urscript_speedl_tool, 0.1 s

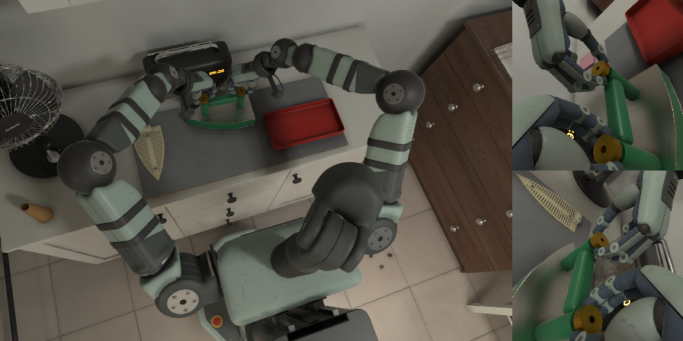R 43 871 542, 2 100 1, -99 1 11, 20, tips 13 23 104, 20 56 105, 5 55 105, -8 34 50. L -64 870 510, 1 100 0, -73 0 -68, 21, tips 11 -23 104, 20 -56 105, 5 -56 105, -8 -34 51. Base. Camera 1016, 9 94 32, 100 -10 0

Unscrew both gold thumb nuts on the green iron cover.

speedl(in_tool([0.000, 0.000, 0.000, 0.01, 0.04, -1.88]), a=5) # right
rq_move(237) # right
set_thumb([0.000, 0.000, 0.000]) # right
set_index([0.000, 0.000, 0.000]) # right
set_middle([0.000, 0.000, 0.000]) # right
set_ring([0.000, 0.010, -0.013]) # right
speedl(in_tool([0.002, 0.000, 0.004, 0.00, 0.00, -2.04]), a=5) # left
rq_move(238) # left
set_thumb([0.000, 0.000, 0.000]) # left
set_index([-0.001, 0.016, -0.009]) # left
set_middle([0.000, 0.000, 0.000]) # left
set_ring([0.000, 0.000, 0.000]) # left
set_base([0.000, 0.000, 0.00])
